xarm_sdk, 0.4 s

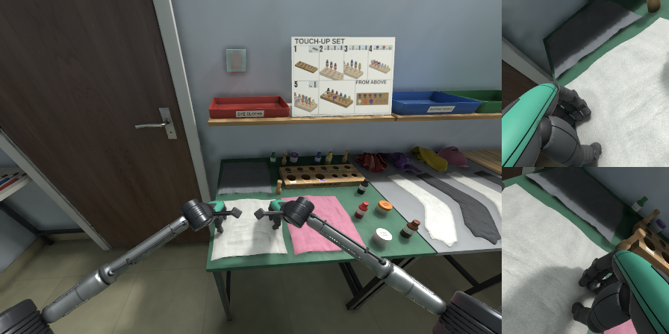R 542 -85 754, 1 8 -100, 99 11 2, 26, tips 16 28 123, 21 68 124, 4 70 124, -12 67 122, -28 69 109. L 537 108 756, 2 -10 -99, -100 0 -2, 41, tips 15 -19 125, 21 -74 125, 4 -74 126, -12 -75 122, -27 -77 109. Base. Head 0 28. Camera 152 0 1298, 81 0 -59, 0 -100 0
right.set_servo_cartesian([541.7, -85.0, 754.2, 178.7, -4.6, 96.5])
right.set_gripper_position(227)
right.move_thumb(15.6, 28.3, 123.1)
right.move_index(20.8, 67.6, 124.5)
right.move_middle(4.2, 70.3, 124.2)
right.move_ring(-12.2, 67.0, 121.7)
right.move_little(-27.9, 68.8, 109.4)
left.set_servo_cartesian([536.5, 108.5, 755.8, -178.6, -5.7, -90.4])
left.set_gripper_position(361)
left.move_thumb(14.9, -18.6, 124.7)
left.move_index(20.9, -74.4, 125.5)
left.move_middle(4.0, -74.4, 125.6)
left.move_ring(-12.2, -75.0, 121.6)
left.move_little(-27.5, -77.0, 109.0)
base.move(0.0, 0.0, 0.0)
head.move(0.1, 28.1)

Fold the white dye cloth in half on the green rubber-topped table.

right.set_servo_cartesian([542.2, -84.9, 750.3, 178.7, -4.6, 96.4])
right.set_gripper_position(104)
right.move_thumb(16.6, 42.6, 119.7)
right.move_index(20.7, 59.0, 123.4)
right.move_middle(4.2, 64.1, 123.9)
right.move_ring(-12.2, 63.0, 121.6)
right.move_little(-27.4, 65.9, 109.4)
left.set_servo_cartesian([536.6, 108.6, 751.3, -178.6, -5.6, -90.4])
left.set_gripper_position(214)
left.move_thumb(14.9, -23.4, 124.3)
left.move_index(20.9, -69.4, 125.5)
left.move_middle(4.0, -69.4, 125.5)
left.move_ring(-12.2, -70.0, 121.6)
left.move_little(-27.5, -72.0, 109.0)
base.move(0.0, -0.2, 0.0)
